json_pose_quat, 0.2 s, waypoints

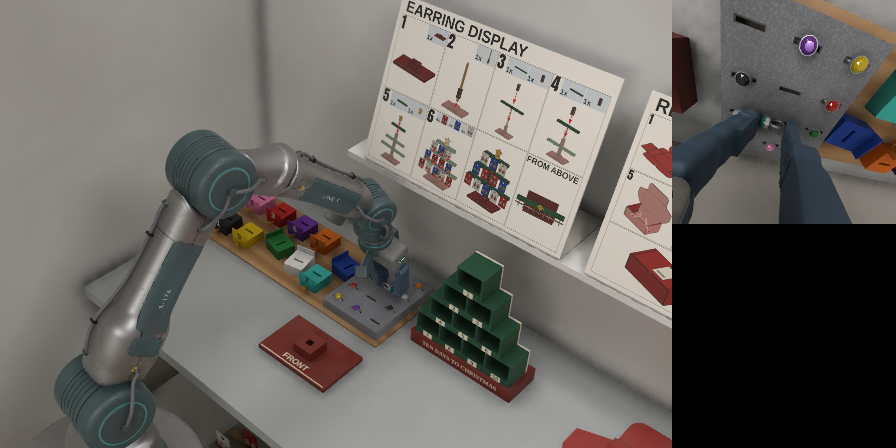R 648 -53 43, 30 8 -95, -3 100 8, 32. Base. Camera -416 -935 1277, 57 54 -62, 69 -72 0
{"arm": {"position": [0.648, -0.053, 0.043], "rotation": [0.151, -0.010, 0.988, 0.041], "gripper": 0.032}, "base": [0.000, 0.000, 0.000]}

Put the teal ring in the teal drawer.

{"arm": {"position": [0.647, -0.052, 0.044], "rotation": [0.151, -0.009, 0.988, 0.036], "gripper": 0.023}, "base": [0.000, 0.001, 0.000]}
